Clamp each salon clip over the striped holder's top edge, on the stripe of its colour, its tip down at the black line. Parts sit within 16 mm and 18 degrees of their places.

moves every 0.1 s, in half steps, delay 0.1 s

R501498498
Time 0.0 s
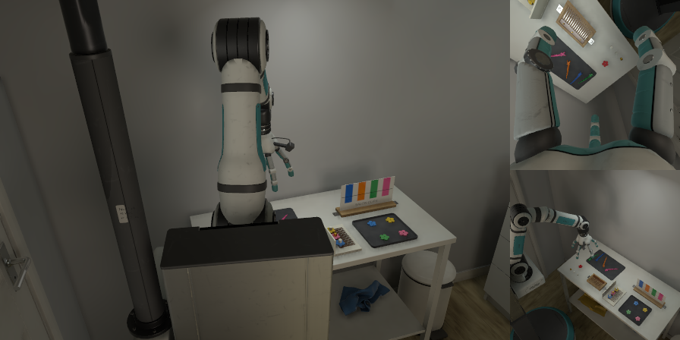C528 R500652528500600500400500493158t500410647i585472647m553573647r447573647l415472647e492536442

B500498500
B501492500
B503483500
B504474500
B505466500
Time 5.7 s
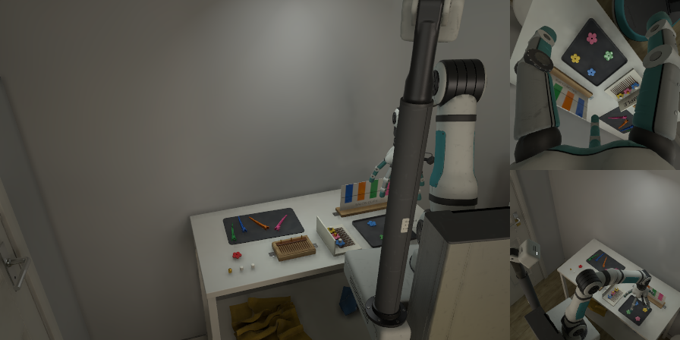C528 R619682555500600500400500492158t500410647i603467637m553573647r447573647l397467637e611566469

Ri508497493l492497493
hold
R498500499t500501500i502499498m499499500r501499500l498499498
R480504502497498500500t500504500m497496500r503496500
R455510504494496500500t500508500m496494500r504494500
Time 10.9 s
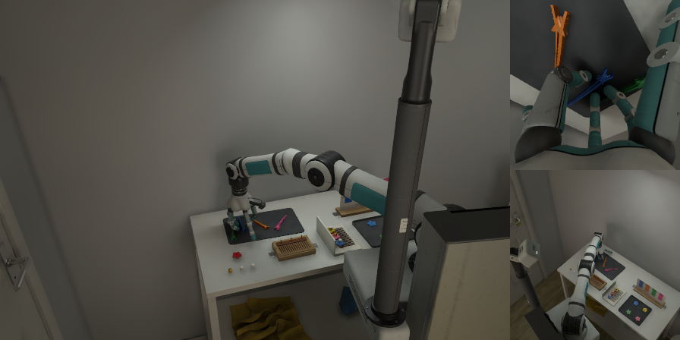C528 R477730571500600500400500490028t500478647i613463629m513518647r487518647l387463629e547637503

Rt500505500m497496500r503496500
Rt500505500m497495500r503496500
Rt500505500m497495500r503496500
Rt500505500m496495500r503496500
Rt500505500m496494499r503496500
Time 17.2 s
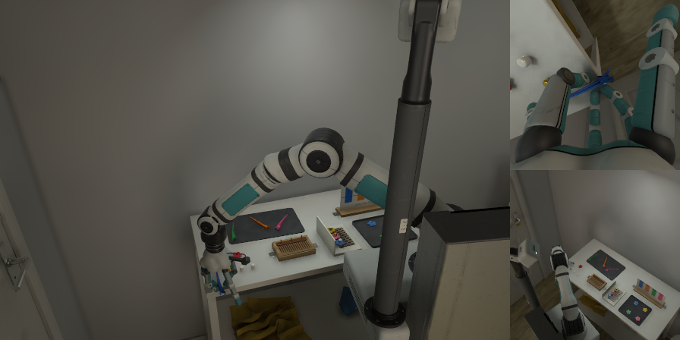C528 R461729491500600500405500468020t500481647i606465635m511515647r490514647l390464632e538602465

R506468487
R505480488i506498494
Ri505498495
hold
Ri502499498
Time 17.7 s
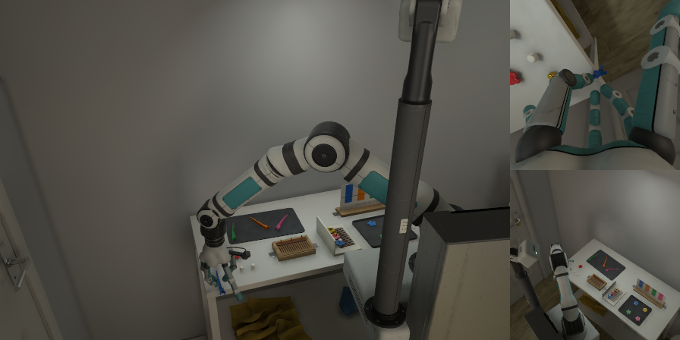C528 R461723489500600500405500468018t500483647i609464632m510514647r490514647l387463630e540599464

Ri504499497
Rt500490504i500501500m506509504r494508504l503501503
Rt500466507i492503506m520528507r480527507l512504509
Rt500451505i481506512m534547503r466546503l521507514
Rt500446498i478507513m536549496r464549496l523507513
Rt500459493m526535493r474535493
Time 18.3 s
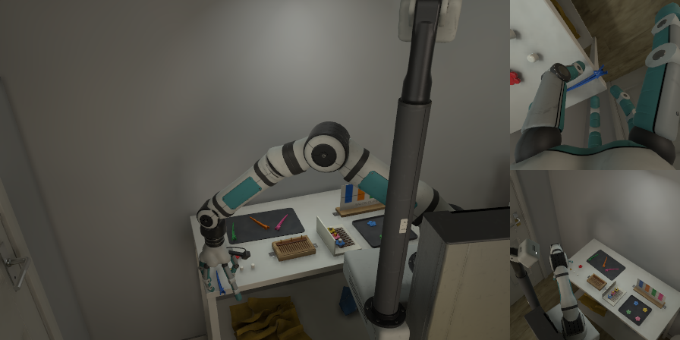C528 R461723489500600500405500468099t500443654i598468640m534547654r466546654l402468641e540599464

Rt500475493l508503504
Rr495507497
hold
hold
R504492493514504493500t500506500i498501500m499499499r501499499l503501500
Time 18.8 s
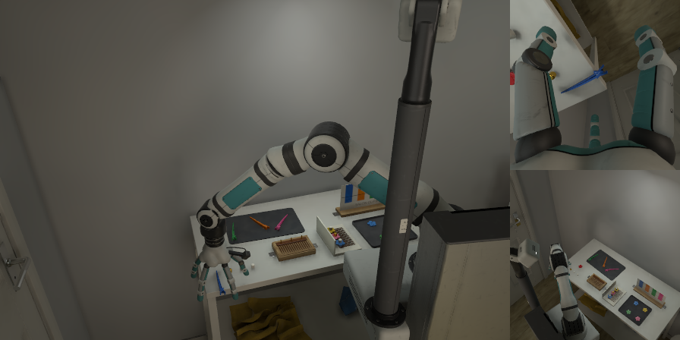C528 R461723489500600500405500468158t500409646i586472646m553573647r447572647l414472646e540599464

R504486485527508486500t500511500i494502500m497496500r503496500l506502500
R505482478545512483500t500512500i492503500m495494500r505494500l508502500
R508480475561516486500t500510500i491503500m494492500r506493500l509503500
R508478472570516494500t500507500i490503500m494492500r506492500l510503500
R508480472574512502500t500505500i490503500m494491500r506491500l510503500
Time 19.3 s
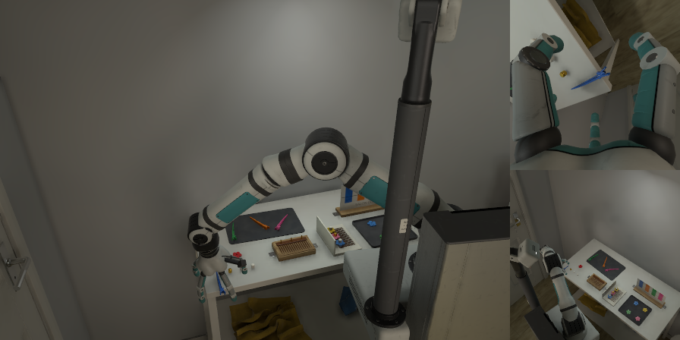C528 R463719486513592537404520483141t500424647i576476647m547564647r453565647l424476647e536600449

R509482474576506512500t500504500i490503500m494491500r506491500l510503500
R509482476574498521500t500504500i489503500m494491500r507491500l511503500
R511482478568490531500t500505500i489503500m494492500r507491500l511504500
R512482479563484537500t500507500i489504500m494491500r507491500l511504500
R512484479555476543500t500508500i489504500m493491500r507491500l511504500
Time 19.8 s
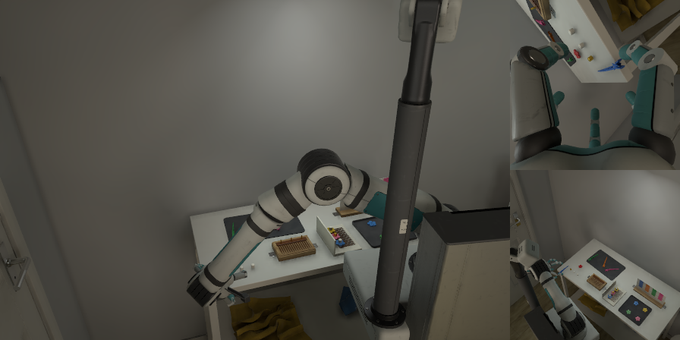C528 R465713480499550586400508494114t500432647i560480647m538552647r463551647l440481647e533605432

R511486481547468547500t500508500i489504500m493491500r507491500l511503500
R510486485533468541500t500508500i489504500m493491500r507490500l511503500
R508490491520474532500t500508500i489503500m493491500r507490500l511504500
R504494495509484518500t500509500i489503500m493491500r507490500l511504500
Rt500510500i488504500m493490500r507490500l512504500
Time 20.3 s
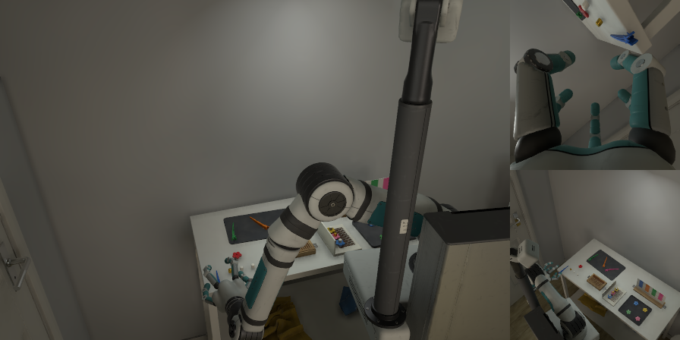C528 R466709476464514592408478467083t500444647i544486647m528538647r473537647l456486647e532608426

R502498501502500501500t500510500i488504500m493490500r507490500l512504500
R503498503t500511500i488504500m493490500r507490500l512504500
Rt500511500i495502500m496495500r503495500l505502500
Rt500511500i495502500m496495500r503495500l505502500
Rt500511500i497501500m497496500l503501500
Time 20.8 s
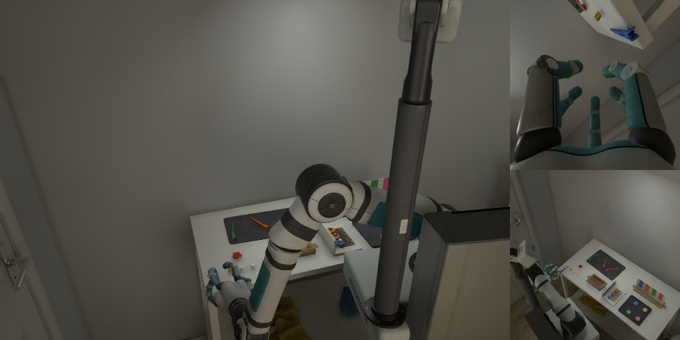C528 R466709476463513592409477466052t500461647i530490647m519526647r482525647l471491647e532609426

Rt500504500i496501499m498496499r503497499l504501499
R502498504t500510496i484505493m490486493r510487493l515505493
Rt500502500i499500500m500499500r501500500l501500500
Rt500503499i498501499m499498499r501498499l502500499
Rt500508497i492503496m495493496r505493496l508502496
